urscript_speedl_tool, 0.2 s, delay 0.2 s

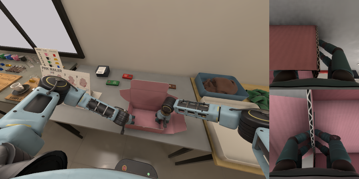R 190 665 283, 0 100 1, -99 -1 17, 0, tips 18 -7 129, 19 5 130, -19 6 129, -19 -6 130. L -52 656 290, 7 92 38, -99 0 17, 28, tips 18 15 131, 19 -30 132, -19 -25 131, -19 14 131. Base. Camera 1482, 0 75 66, 100 0 0

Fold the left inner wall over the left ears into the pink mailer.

speedl(in_tool([0.000, 0.000, 0.000, 0.00, 0.00, 0.00]), a=5) # right
rq_move(255) # right
set_thumb([0.000, 0.000, 0.000]) # right
set_index([0.000, 0.000, 0.000]) # right
set_middle([0.000, 0.000, 0.000]) # right
set_ring([0.000, 0.000, 0.000]) # right
speedl(in_tool([0.000, 0.000, 0.000, 0.00, 0.00, 0.00]), a=5) # left
rq_move(186) # left
set_thumb([0.000, 0.000, 0.000]) # left
set_index([0.000, -0.013, 0.004]) # left
set_middle([0.000, -0.005, 0.002]) # left
set_ring([0.000, -0.012, 0.001]) # left
set_base([0.000, 0.000, 0.00])
